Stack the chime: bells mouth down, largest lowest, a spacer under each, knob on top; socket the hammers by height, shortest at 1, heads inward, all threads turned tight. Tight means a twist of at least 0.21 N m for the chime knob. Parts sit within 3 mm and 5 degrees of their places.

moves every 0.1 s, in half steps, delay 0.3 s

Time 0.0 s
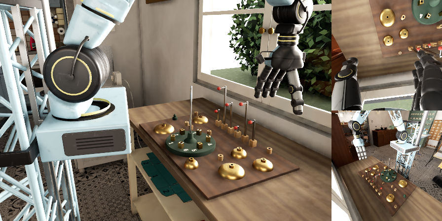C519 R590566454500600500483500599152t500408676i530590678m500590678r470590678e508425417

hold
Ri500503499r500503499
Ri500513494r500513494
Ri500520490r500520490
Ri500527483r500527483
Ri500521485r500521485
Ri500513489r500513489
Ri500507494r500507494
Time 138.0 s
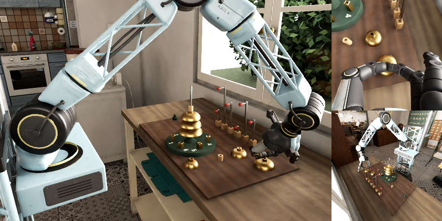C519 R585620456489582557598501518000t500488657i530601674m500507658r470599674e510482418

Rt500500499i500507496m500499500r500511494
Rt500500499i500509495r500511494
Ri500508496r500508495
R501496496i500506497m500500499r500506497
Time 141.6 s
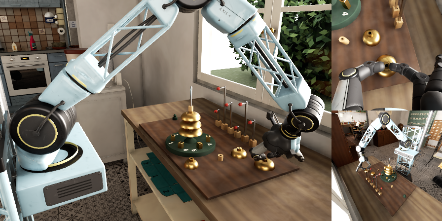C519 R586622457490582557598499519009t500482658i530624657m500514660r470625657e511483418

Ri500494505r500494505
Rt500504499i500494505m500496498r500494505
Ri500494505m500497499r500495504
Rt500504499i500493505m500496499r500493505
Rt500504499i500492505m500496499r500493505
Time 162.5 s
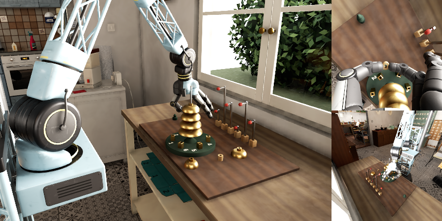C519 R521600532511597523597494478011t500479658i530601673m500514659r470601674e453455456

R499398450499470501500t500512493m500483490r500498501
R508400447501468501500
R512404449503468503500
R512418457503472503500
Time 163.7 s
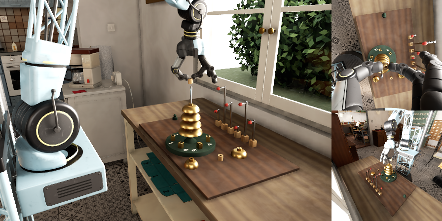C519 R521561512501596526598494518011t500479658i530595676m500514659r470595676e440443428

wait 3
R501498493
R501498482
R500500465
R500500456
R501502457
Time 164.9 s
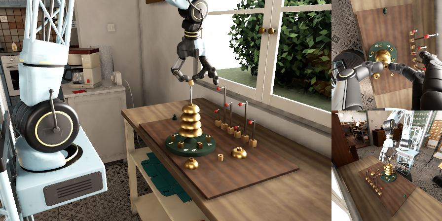C519 R521561503501596527598494518011t500479658i530595676m500514659r470595676e437442424

R500522494
R500510500
hold
hold
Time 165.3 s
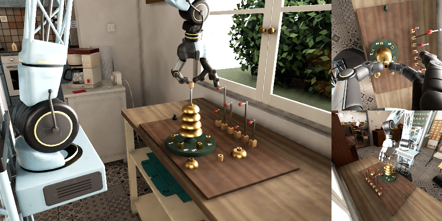C519 R521564501501596526598494518011t500480657i530595676m500514659r470595676e438442424

hold
hold
R501506499
R501514499
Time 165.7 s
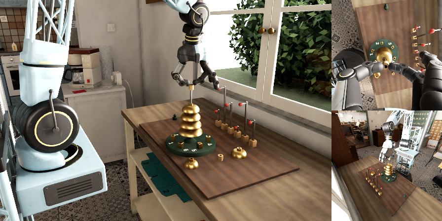C519 R521564501501596526598494518011t500480657i530595676m500514659r470595676e438442424

R500532500
R500550500
R500560497
R500558497
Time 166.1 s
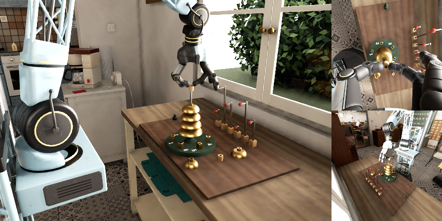C519 R521567501501596526598494518011t500480657i530595676m500514659r470595676e439442425

R500548497
R501536499
R501522499
R499516499
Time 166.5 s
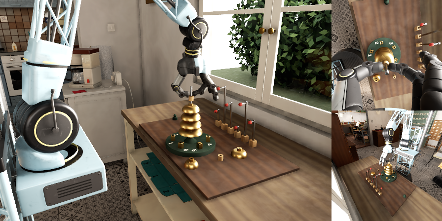C519 R521578501500597526598495518011t500480657i530595676m500514659r470595676e444444429

R500516500
R500516500
hold
hold
R500508500t500506498m500490496
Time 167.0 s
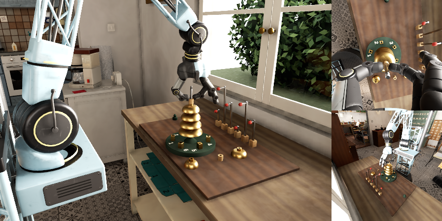C519 R521579501501596526598494518012t500480656i530595676m500515658r470595676e445444430

R500502500t500500501m500499500
R500502500t500499500m500501500
hold
Rt500498500
Rt500498500i500502499m500502500r500502499
Rt500494501i500504498m500507501r500504498
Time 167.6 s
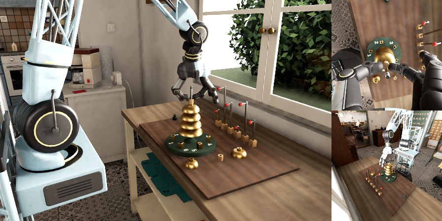C519 R521579501501597526598494518013t500479656i530595676m500515658r470595676e444444429

Rt500491501i500516492m500511502r500516492
Rt500494501i500520489m500508501r500517491
Rt500498501i500516490m500504501r500516490
Ri500514490r500512491
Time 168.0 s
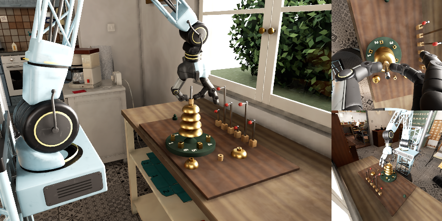C519 R521580501501597526598494518021t500475657i530598674m500520659r470598675e445444429

R500498500t500505500i500511491m500498500r500512490
R501494499t500504500i500507494m500499500
R502488491t500506499i500500499m500494498r500502499
R510482477t500501500i500502498m500498500r500502498
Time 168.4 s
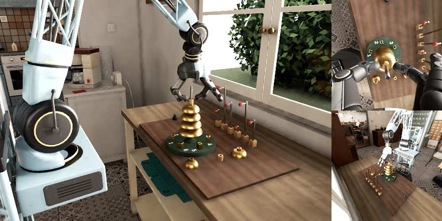C519 R521580501501597526598494518030t500472658i530621661m500526660r470618663e445444429

R522482461m500497499r500501499
R543494447500502503500t500504498i500501499m500493497r500495504
R558512440t500500501i500504496m500500501r500501499
R571534441499502504500t500502500i500503497m500498500r500500501
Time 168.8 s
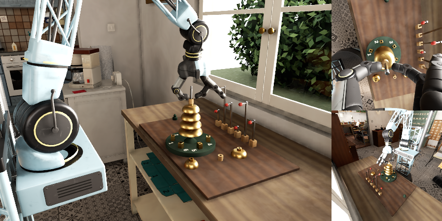C519 R522577498501596526598494518022t500476657i530620661m500522659r470623658e443443427

R578548444497502503500t500499501i500505496m500503502r500503497
R583558451
R582562456500502500500r500502498
R582564458501502501500t500499500i500504496
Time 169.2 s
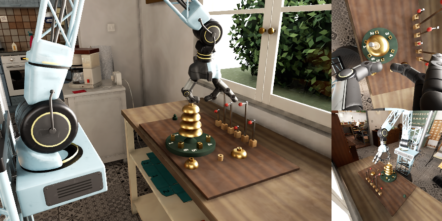C519 R534580487499597526598496517018t500477657i530619662m500519659r470624658e453446429

R582570464
R578580474499500501500i500503497
R567582486500498500500i500505496
R559582495500496500500
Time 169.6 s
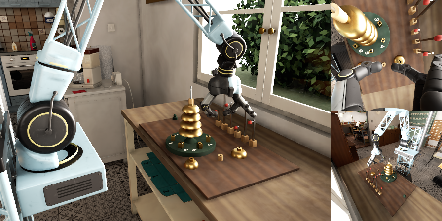C519 R551593478497596526599498516021t500477658i530622660m500521660r470622659e471454432

R551574498i500502498
R535554500500498500500
R520532502
R508514500
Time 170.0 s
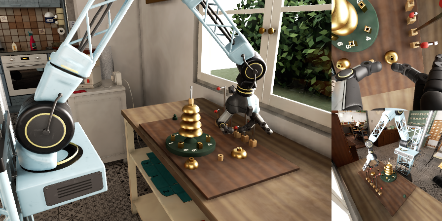C519 R565609475495597526598500518021t500476658i530625657m500521660r470623659e488465435

R503506500
R501502501
hold
hold
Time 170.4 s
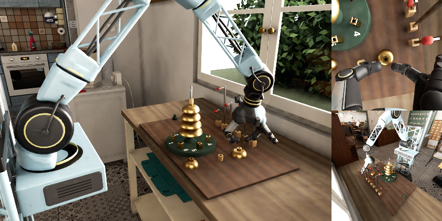C519 R569616475495596526598500518021t500476658i530625657m500521660r470623659e492468436

hold
R499508501
R497520506
R495530509e512514516
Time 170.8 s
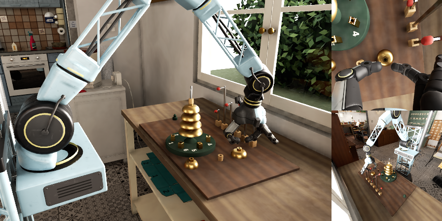C519 R569616475496596526598500518021t500476658i530625657m500521660r470623659e492468436

R496532510e512516516
R496524507e510512512
R499516504e507510504
R499508501e504504501
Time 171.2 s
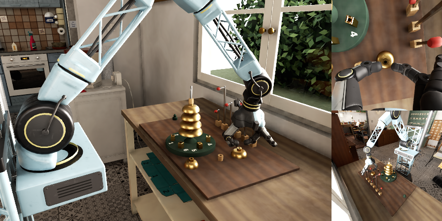C519 R568621477495596526598500518021t500476658i530625657m500521660r470623659e494471438

R499504501e503504500
Re501500501
R500500500
hold
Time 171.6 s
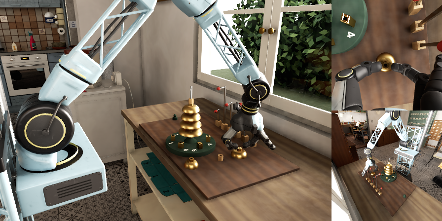C519 R568623477495596526598500518021t500476658i530625657m500521660r470623659e495472439

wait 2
R499500499t500502500m500499500r500502498
R499502499t500505500m500496500
hold
Rt500504500m500496500
Rt500503500m500496500
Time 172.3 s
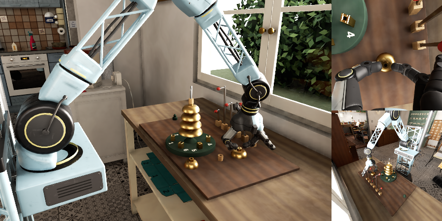C519 R568623477496596526598500518020t500477658i530625657m500520660r470623659e495472439

Rt500498500m500496500
Rm500496500
Rt500499500m500499500
Rt500504498i500497502m500496497r500501499
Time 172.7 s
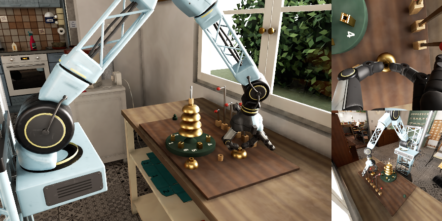C519 R568623477496596526598500518010t500481658i530625657m500515660r470622659e495472439

Rt500507497i500493506m500491495r500497503
Rt500509496i500492506m500489494r500493506
Ri500492506m500488493r500491507
Rt500509496i500492506m500487493r500491506
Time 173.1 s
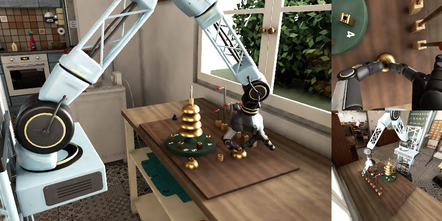C519 R568624477496596526598500518010t500480658i530622659m500514659r470622660e495472439

Ri500492505r500493505
Ri500492505r500493504
Ri500492505r500492505
R500498500i500492505
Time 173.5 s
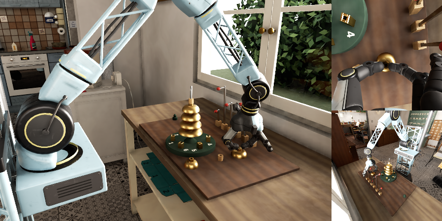C519 R568623477496596526598500518009t500481658i530613666m500514660r470611668e495472439

R500496500i500492505r500494503
R500494500i500491504
R500492500
R500490500t500509495i500496502r500496502
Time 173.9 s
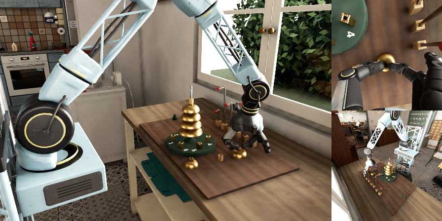C519 R568623477495597526598500518009t500481658i530603672m500514660r470603673e495472439

R500490500
R500490500
R500492500
hold
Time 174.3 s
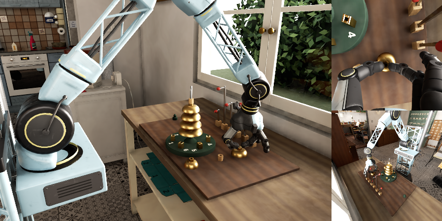C519 R568622477496596526598500518009t500481659i530595676m500514660r470598675e494471439

hold
hold
R500492497
R500482494
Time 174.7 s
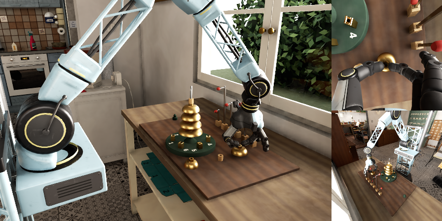C519 R568621477496596526598500518009t500481659i530595676m500514660r470597676e493471439

R498464487
R495446479499500501500
R488426475499502501500
R478414477
R467408491
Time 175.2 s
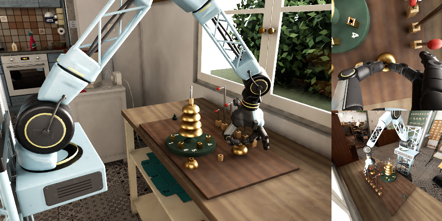C519 R568616476496596526598500518009t500481659i530595676m500514660r470597676e490467437

R459406509
R453406525499500501500
R448406533
R445406539
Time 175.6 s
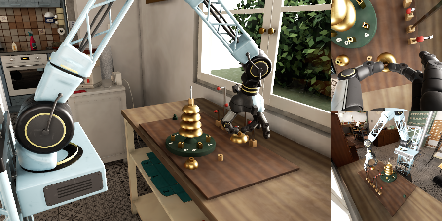C519 R563599472496597526598500517009t500481659i530595676m500514660r470597676e477458433

R445410545
R445412550499498501500
R446418556
R443422562500498503500
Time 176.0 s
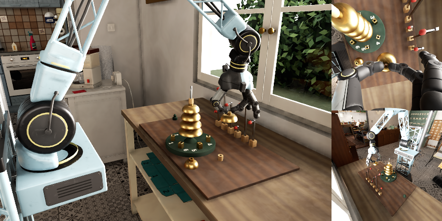C519 R552580479496597525599500517009t500481659i530595676m500514660r470597676e462450430

R445428563
R453438560
R462450550
R474468534
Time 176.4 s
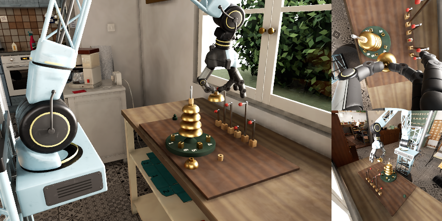C519 R541564491495597525598501518009t500481659i530595676m500514660r470597676e450445429

R485480519
R493492507501500501500
R497496503
hold
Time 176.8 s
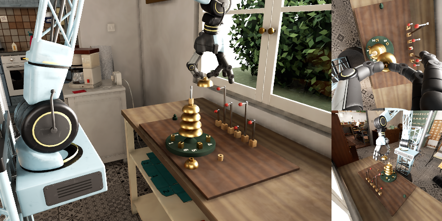C519 R534555499494597525598501518009t500481659i530595676m500514660r470597676e446444428

hold
hold
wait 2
R492498500
R482498502
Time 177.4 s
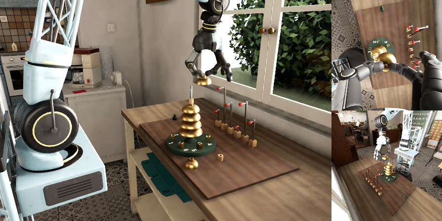C519 R533554500494597525598502518009t500481659i530595676m500514660r470597676e446444428

R466498501
R453502500
R453508500
R460516502500500503500
R475522501
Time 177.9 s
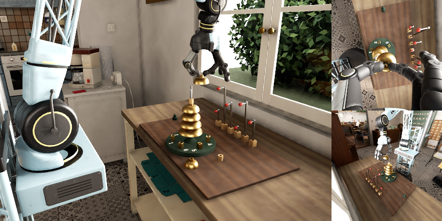C519 R529554500494597525598502518009t500481659i530595676m500514660r470597676e442443426

R486526501
R494524500
R497522500
R499514499
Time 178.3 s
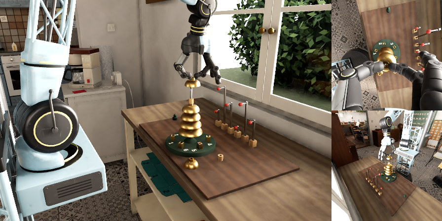C519 R522558501493597525598503518009t500481659i530595676m500514660r470597676e440442425

R500508500
R500504500
hold
Rt500510494m500487494r500499500
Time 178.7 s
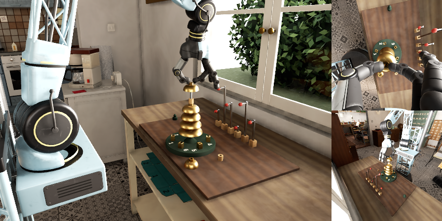C519 R521562501493597525598503518009t500481659i530595676m500514660r470597676e441443426

R501500499
Rr500498500
hold
Rm500486491
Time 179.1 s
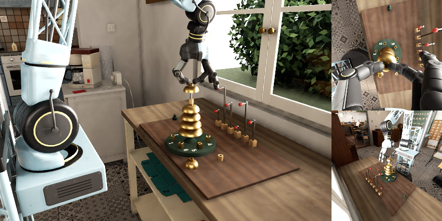C519 R521562501493596525598503518009t500482658i530595676m500514661r470596676e441443426

hold
hold
R500502500
R500504500
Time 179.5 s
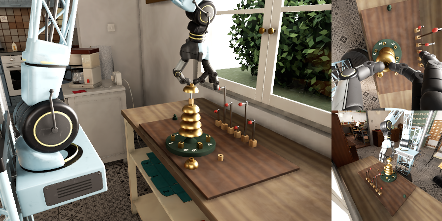C519 R521563501493596525598503518008t500482658i530595676m500514661r470594676e441443426

hold
hold
R499500499
hold
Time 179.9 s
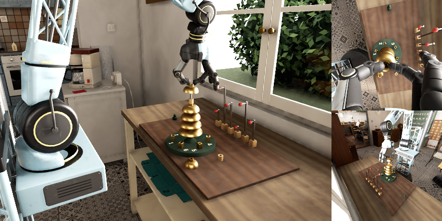C519 R521563501493597525598503518008t500482658i530595676m500514661r470594676e441443426

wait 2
R500504500
R500510500
R500526500
R500540500
R500544500
